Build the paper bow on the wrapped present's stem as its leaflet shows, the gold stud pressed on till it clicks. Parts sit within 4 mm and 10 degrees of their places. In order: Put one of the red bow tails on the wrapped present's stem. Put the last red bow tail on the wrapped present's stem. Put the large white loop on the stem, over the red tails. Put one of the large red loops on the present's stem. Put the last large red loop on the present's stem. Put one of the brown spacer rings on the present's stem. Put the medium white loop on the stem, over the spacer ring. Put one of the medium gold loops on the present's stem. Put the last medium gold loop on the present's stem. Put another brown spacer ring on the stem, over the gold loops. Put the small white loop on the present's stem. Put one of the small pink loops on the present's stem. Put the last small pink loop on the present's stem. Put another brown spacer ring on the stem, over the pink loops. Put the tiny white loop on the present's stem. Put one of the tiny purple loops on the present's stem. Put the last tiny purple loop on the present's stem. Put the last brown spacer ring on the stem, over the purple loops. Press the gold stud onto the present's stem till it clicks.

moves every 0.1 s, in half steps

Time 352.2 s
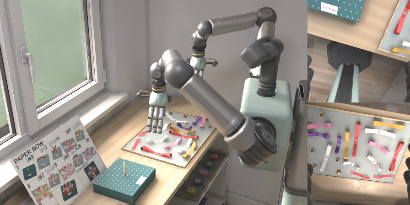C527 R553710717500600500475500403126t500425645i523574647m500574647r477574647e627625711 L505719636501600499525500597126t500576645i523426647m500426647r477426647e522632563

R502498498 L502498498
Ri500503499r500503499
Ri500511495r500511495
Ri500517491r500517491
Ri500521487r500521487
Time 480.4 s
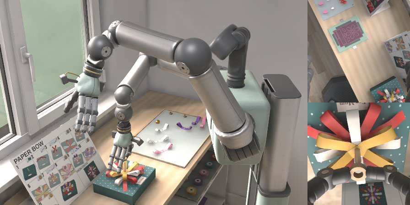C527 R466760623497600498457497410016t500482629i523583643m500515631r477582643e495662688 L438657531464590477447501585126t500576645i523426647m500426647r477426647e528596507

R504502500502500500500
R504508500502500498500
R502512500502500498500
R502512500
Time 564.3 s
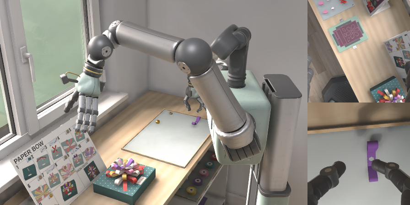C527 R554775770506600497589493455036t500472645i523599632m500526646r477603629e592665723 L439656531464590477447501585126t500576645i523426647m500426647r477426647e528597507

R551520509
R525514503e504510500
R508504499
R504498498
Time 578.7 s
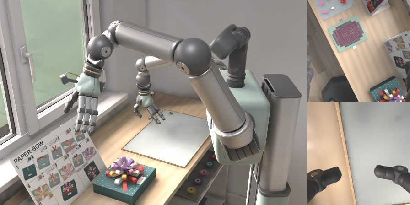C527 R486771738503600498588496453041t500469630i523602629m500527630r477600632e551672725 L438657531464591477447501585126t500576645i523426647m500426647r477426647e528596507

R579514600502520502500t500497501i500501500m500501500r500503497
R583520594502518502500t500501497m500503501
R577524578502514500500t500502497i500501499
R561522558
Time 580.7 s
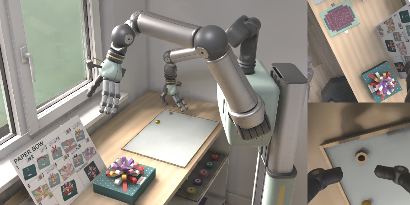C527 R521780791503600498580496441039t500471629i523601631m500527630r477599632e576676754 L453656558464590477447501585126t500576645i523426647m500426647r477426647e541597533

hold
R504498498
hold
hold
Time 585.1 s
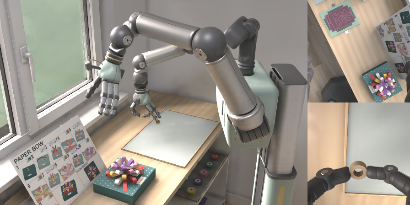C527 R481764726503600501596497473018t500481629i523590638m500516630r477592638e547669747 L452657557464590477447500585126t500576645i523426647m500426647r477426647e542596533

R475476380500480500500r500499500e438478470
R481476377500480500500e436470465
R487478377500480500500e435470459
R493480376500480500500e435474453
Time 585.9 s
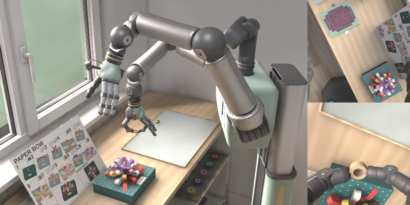C527 R477756673502600503600498502018t500481629i523590638m500516630r477590638e519656726 L452657557464590477447500585126t500576645i523426647m500426647r477426647e542596533

R513492382500486500500
R515496394498490500500
R513502420498494500500
R511506449
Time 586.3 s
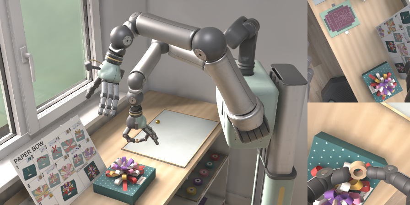C527 R479756652502600503600498509018t500481629i523590638m500516630r477590638e509656713 L452657557464590477447500585126t500576645i523426647m500426647r477426647e542596533

R505506473
hold
hold
hold
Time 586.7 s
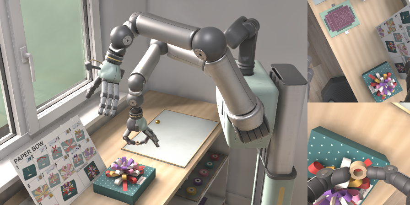C527 R479757650502600502600498509018t500481629i523590638m500516630r477590638e507657710 L452657557464590477447500585126t500576645i523426647m500426647r477426647e542596533

hold
hold
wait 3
B502503500
B508514500
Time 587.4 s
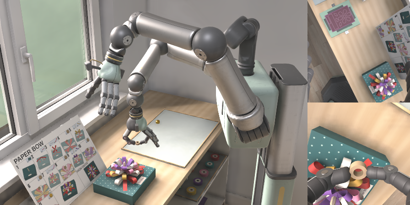C527 R479757650501600502600498509018t500481629i523590638m500516630r477590638e507657710 L452656557464590477447500585126t500576645i523426647m500426647r477426647e541596533

R502500498 B515528500
B521539500
B524543500
B524543500
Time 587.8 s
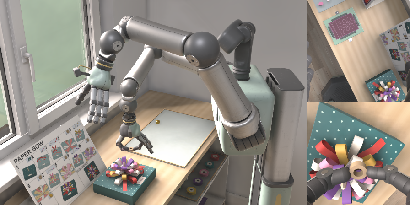C527 R471757635502600502600498509018t500481629i523590638m500516630r477590638e498657694 L444657541464590477447500585126t500576645i523426647m500426647r477426647e533597517

B519535500
B512523500
hold
hold
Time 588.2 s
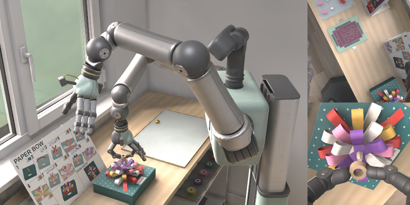C527 R465757623502600503600498509018t500481629i523590638m500516630r477590638e493657685 L438657529464591478447500585126t500576645i523426647m500426647r477426647e528596507

hold
hold
hold
hold
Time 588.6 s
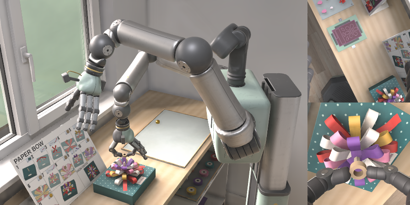C527 R466757625502600502600498508018t500481629i523590638m500516630r477590638e493657685 L439656532464590477447500585126t500576645i523426647m500426647r477426647e528596508

Rt500502499i500501500m500498500
hold
hold
hold
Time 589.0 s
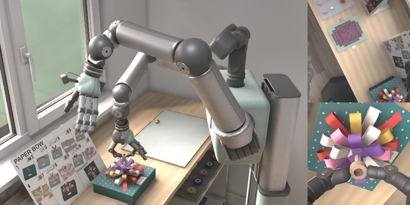C527 R466757625501600502600498509018t500481628i523591638m500517631r477590638e493657685 L439656531464590477447500585126t500576645i523426647m500426647r477426647e528596507

R502508496500500498500
R501516492500500496500t500502499m500496498
R501518492500500496500
R501518492500500496500
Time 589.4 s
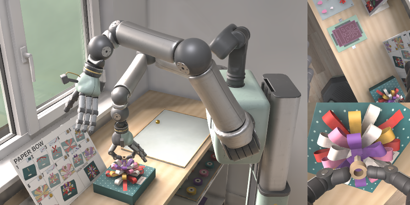C527 R466760624504600502600496508018t500481628i523591638m500516631r477590638e492658683 L438657531464590477447500585126t500576645i523426647m500426647r477426647e528596507

R504516496
R502512498
R502510500
R502512500
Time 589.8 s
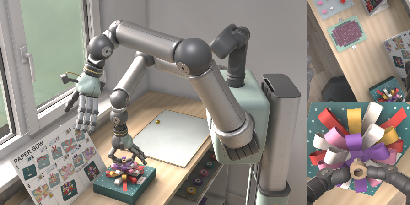C527 R466763623505600502599495509018t500481628i523591638m500516631r477590638e491661682 L439657531464590477447500585126t500576645i523426647m500426647r477426647e528596507

R502514500
R502514500
R502508500
hold
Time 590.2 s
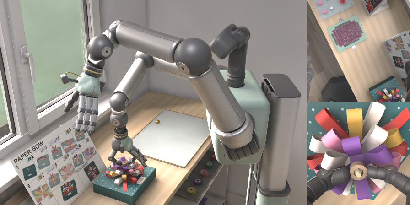C527 R466766623505600502599495509018t500481628i523591638m500516631r477590638e491662682 L439657531464590477447500585126t500576645i523426647m500426647r477426647e528596507

hold
R504502500m500498499
R502504500t500501500m500499500
Rt500499500m500501500
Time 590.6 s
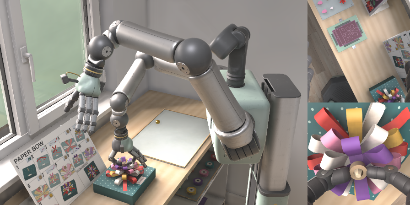C527 R466767623505600502599495509018t500481628i523591638m500516631r477590638e491663682 L439657531464590477447500585126t500576645i523426647m500426647r477426647e528596507

hold
Rt500498500m500501500
R502498500t500498500m500501500
R502488500t500496500m500503500
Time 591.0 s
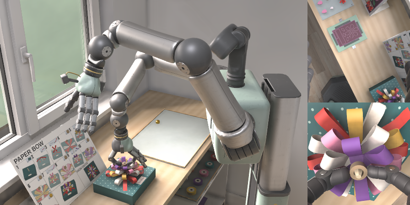C527 R466767623505600502599495509021t500480628i523591638m500518631r477590638e491663682 L439657531464590477447500585126t500576645i523426647m500426647r477426647e528596507

R502474502t500492501i500504497m500507500r500504497
R507456511i500507494r500508495
R510446519t500496501i500509493r500509494
R510454519t500499500i500507494r500507495e516468516
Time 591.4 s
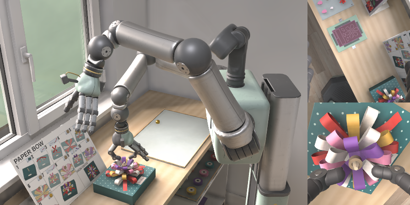C527 R467759626505600502600495509033t500473629i523597634m500524631r477598633e493658685 L439657531464590477447500585126t500576645i523426647m500426647r477426647e528596507

R507470513i500505496r500504496e511470509
R505486506500500500500e504484502
Rr500502498
Ri500501499r500502498
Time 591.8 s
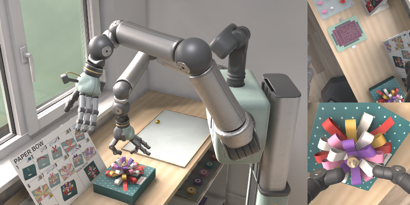C527 R467755627505600502600495509034t500473629i523602630m500525631r477599632e495654687 L439657531464590477447500585126t500576645i523426647m500426647r477426647e528596507

R502498500
Rr500504497
Rt500495506m500506505
Rt500482515m500521514
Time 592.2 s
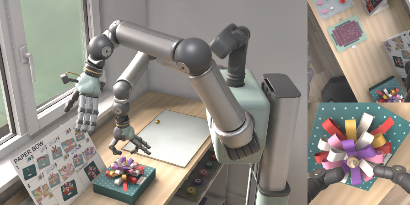C527 R467755628505600502600495508040t500471632i523602629m500528634r477602630e495654687 L439657531464590477447500585126t500576645i523426647m500426647r477426647e528596507

Rt500466517m500538516
Rt500458510m500541509
Rt500471504
Rt500480499m500513499
